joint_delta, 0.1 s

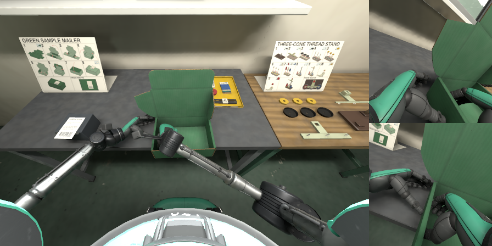R joints 24 10 -59 108 -7 -77 73, 404 111 803, 3 33 -94, 100 -5 1, 43, tips 17 19 124, 22 77 125, 4 76 125, -12 76 122, -27 79 109. L joints 0 47 -19 101 114 -27 -8, 459 148 821, 3 -90 -43, -100 -1 -6, 91, tips 18 5 125, 21 -101 125, 4 -102 125, -13 -102 122, -28 -100 105. Torso joints 260. Base. Head 0 47. Camera 125 0 1305, 60 0 -80, 0 -100 0

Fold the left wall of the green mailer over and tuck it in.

R495509510515516498497499t510500500i500499500r498501501l500501500 L501500507495506501507492t502495499i500505500m500505500r500504500l500505502 B500500500 E500500
